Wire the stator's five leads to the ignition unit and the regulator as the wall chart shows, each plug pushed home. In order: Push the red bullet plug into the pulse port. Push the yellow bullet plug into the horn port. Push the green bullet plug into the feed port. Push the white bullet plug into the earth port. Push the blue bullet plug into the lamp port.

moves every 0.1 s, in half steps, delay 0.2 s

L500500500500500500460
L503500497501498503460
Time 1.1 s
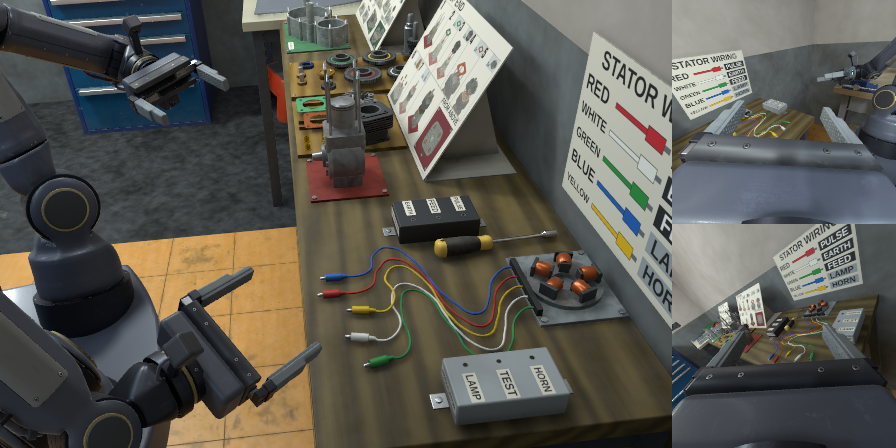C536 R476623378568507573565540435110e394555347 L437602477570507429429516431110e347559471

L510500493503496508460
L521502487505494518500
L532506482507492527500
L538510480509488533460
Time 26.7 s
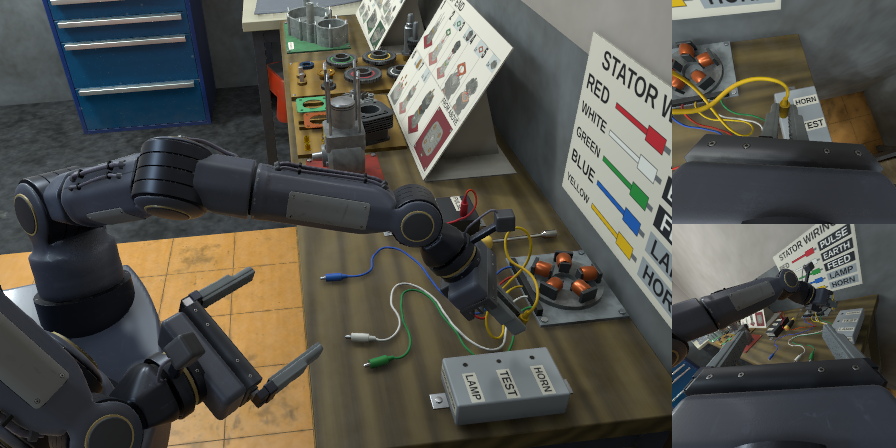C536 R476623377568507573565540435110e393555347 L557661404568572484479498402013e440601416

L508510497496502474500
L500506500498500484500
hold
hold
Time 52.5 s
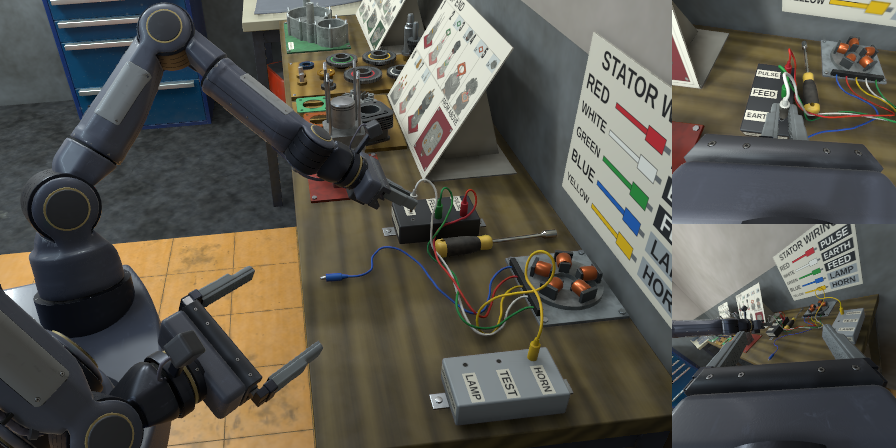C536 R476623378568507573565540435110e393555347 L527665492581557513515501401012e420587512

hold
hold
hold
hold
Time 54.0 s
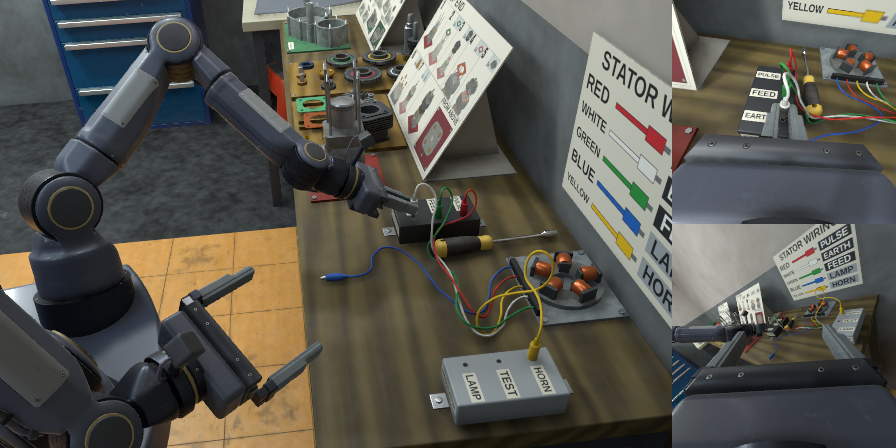C536 R476623378568507573565540435110e394555346 L527668492585550513515500401012e421595517

L496520498498498504500
L496528500499500506500
L495534498499500508500
L494536499499500508500
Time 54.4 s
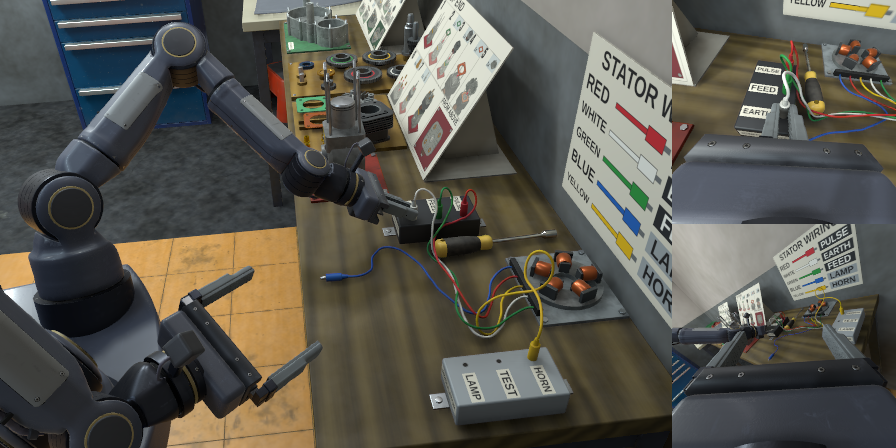C536 R476623378568507573565540435110e394554346 L527671492585551514516500401012e422598518

L494544499498500510500
L494546499
L494542499
L496528500498500510500
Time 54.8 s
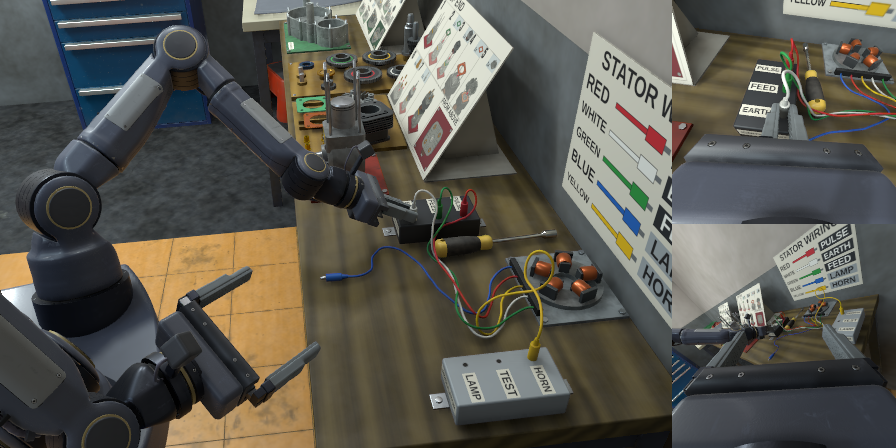C536 R475623378568507573565540435110e394554346 L527672491586550514516501401012e423600519

L498512499498500504500
L498508499
hold
hold
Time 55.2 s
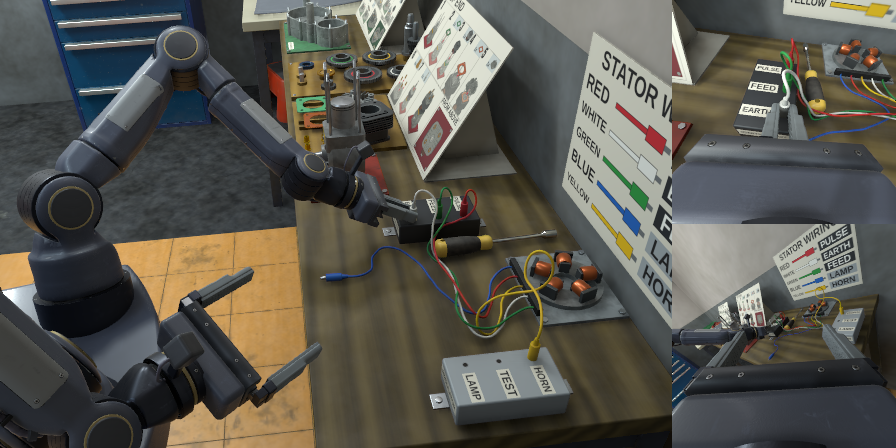C536 R476623378568507573565540435110e394555346 L527672492586549514516500401012e423600519

hold
L498502499499502502500
L498496499
L498494499500500500500
hold
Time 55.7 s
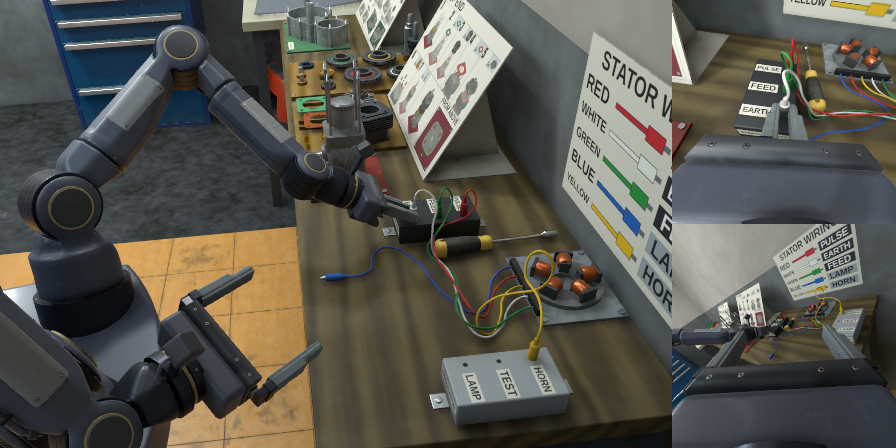C536 R476623378568507573565540435110e394555346 L527672492586550514516500401012e423599519

hold
L498494499500500500520
hold
hold
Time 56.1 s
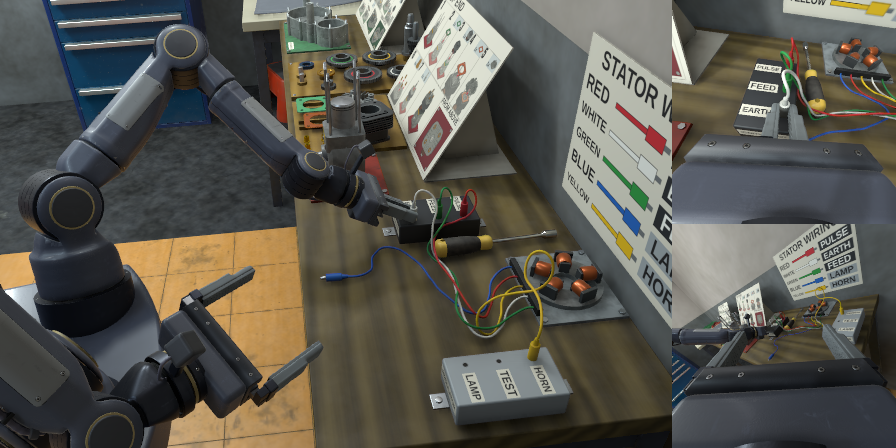C536 R476623378568507573565540435110e393555347 L527672492585551514516500401012e423598519

hold
hold
hold
L498502499
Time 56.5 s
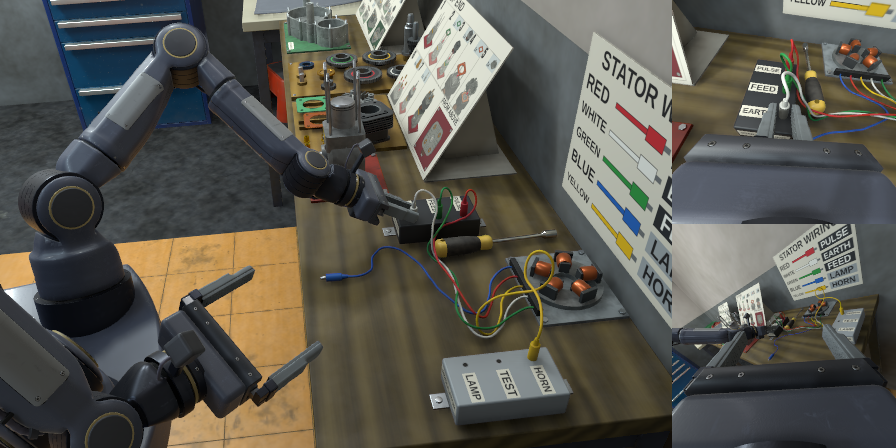C536 R476623378568507573565540435110e393554347 L527671492585551514516500401028e422598519

hold
hold
hold
L485492495
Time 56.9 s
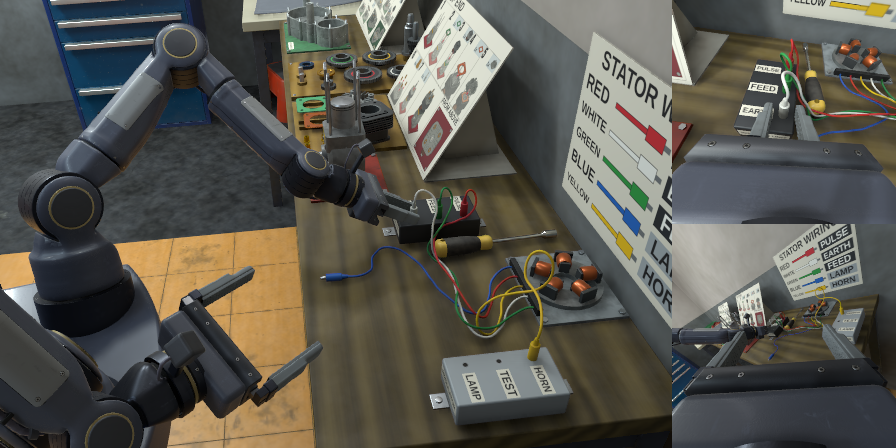C536 R476623378568507573565540435110e394555346 L527671491585550514516500401032e422598519

L470484493500500504500
L461480489498502519500
L455480484497502531500
L454478480496502533500
